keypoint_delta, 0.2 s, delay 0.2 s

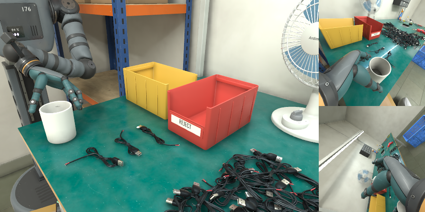R -403 -90 400, 85 -12 52, 53 7 -85, 96, tips 15 -12 123, 21 106 124, 4 106 125, -13 107 122, -28 104 102. L -288 266 555, 21 70 -68, -96 -1 -29, 96, tips 15 12 123, 21 -106 124, 4 -106 125, -13 -107 122, -27 -101 104. Camera 351, 0 43 90, 100 0 0

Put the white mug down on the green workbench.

R500500501500499499500499499 L505453547480496503486495478t500500500i500499500m500500500r500500500l499497498
